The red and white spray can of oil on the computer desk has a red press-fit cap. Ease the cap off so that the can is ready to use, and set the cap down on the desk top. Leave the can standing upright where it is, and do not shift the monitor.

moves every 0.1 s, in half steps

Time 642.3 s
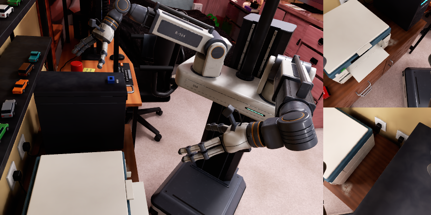C535 R445611478456572447424500564126t500425646i512574647m488574647e496574512 L543612373433561543556502583126t500575645i512426647m488426647e594579370

R502498501t500501500i500499500m500499500 L502498501
R498502509503498500500t500509500i500491500m500491500
R494508521510494498500t500512500i500488500m500488500
R486514533517490498500t500511500i500489500m500489500
R482520542523486498500t500508499i500490499m500490499
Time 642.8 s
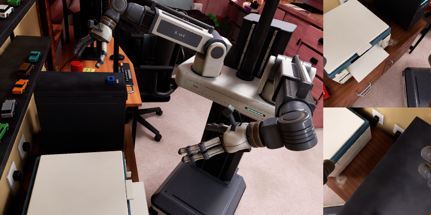C535 R443614483459577451420496560106t500437646i512561647m488561647e493574514 L543613373434561543556502583126t500575645i512426647m488426647e594579370

R480524550525484495500t500507500i500496500m500496500
R476526558528482494500t500506500i500496500m500496500
R475528562529480496500t500498501i500497500m500497500
R475528562531480494500t500508502i500488501m500488501
R475528562532480495500t500502500i500498500m500498500
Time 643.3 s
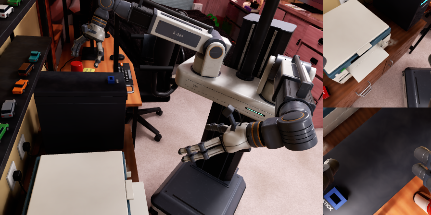C535 R437622498471590467411487543090t500445647i512551647m488551647e480574518 L543613373434561543556502583126t500575645i512426647m488426647e594579370

R474528564532482495500t500504499i500497500m500497500
R474528564531482494500t500513499i500491500m500491500
R475526562531480494500t500499499i500503499m500503499
R474526564531480494500
R474526564531480494500
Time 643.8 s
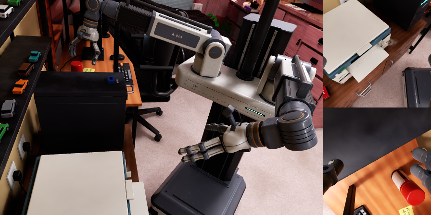C535 R430630516481598489404484522088t500447646i512552647m488552647e467575522 L543613373434561543556502583126t500575645i512426647m488426647e594579370

R474526564531480494500
R474526564531480494500i500501500m500501500
R472528563531480494500
R471528561531480494500
R471528559531480494500
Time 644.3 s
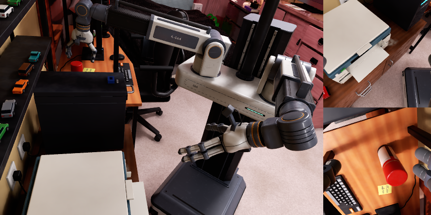C535 R422638533487598513401487499092t500445646i512554646m488554646e456581524 L543613373434561543556502583126t500575645i512426647m488426647e594579370

R469528557531482494500
R467528556529482493500
R465530556530480491500
R463532555526482493500
R464534551522486495500
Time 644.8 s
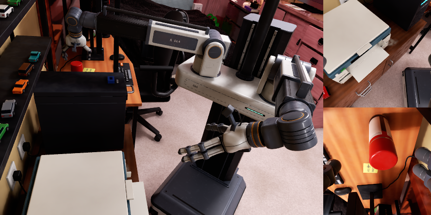C535 R413647549491593535402498480092t500445646i512554646m488554646e445590526 L543613373434561543556502583126t500575645i512426647m488426647e594579370

R469530544515490497500
R474526535
R482518522503498500500
hold
hold
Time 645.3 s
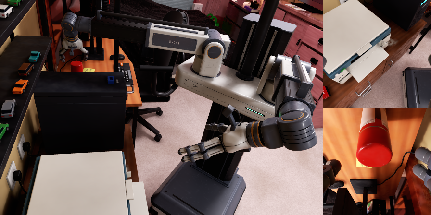C535 R408652555491591540403500477092t500445646i512554646m488554646e438597529 L543613373434561543556502583126t500575645i512426647m488426647e594579370

hold
hold
hold
R504494501
hold
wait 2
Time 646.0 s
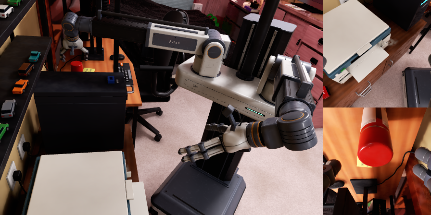C535 R408651555491591540403500477092t500445646i512554646m488554646e439596529 L543613373434561543556502583126t500575645i512426647m488426647e594579370

R501512508t500506500i500494500m500494500
R500526518
R500538526
R499544527i500494500m500494500
R498544524i500494500m500494500
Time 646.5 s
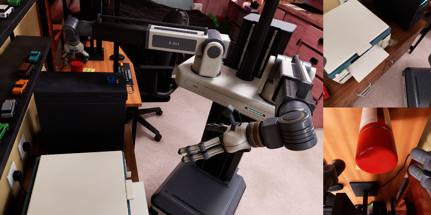C535 R408659560491591540403500477080t500451646i512548646m488548646e438603533 L543613373434561543556502583126t500575645i512426647m488426647e594579370

R498542522t500501500
R499532517t500503500i500495500m500495500
R500524513t500504500i500495500m500495500
R501510506t500504500i500495500m500495500
Rt500504500i500495500m500495500
